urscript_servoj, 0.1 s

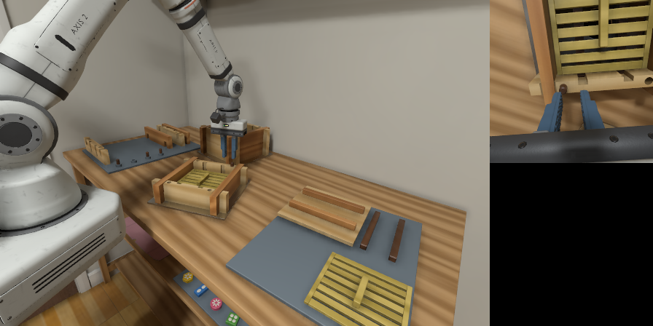R joints 22 35 108 0 37 -25, 538 -192 109, 1 0 -100, -5 100 0, 24. Torso joints 546. Base. Camera -182 -507 413, 87 31 -39, 35 -94 2
servoj([0.3820, 0.6068, 1.8822, 0.0018, 0.6449, -0.4287])
rq_move(200)
set_torso([0.546])
set_base([0.000, 0.000, 0.0000])

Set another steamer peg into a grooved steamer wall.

servoj([0.2792, 0.5617, 1.9182, 0.0228, 0.6342, -0.4098])
